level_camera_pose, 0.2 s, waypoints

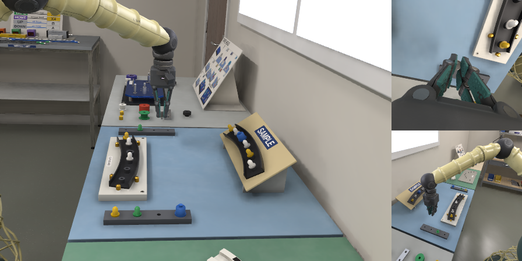R -89 419 1309, 1 100 0, -100 1 -7, 10. Camera 1391, 2 35 94, 100 -6 0
R478605577501600500400501493010

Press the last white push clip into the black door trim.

R475605564500600500400500493006
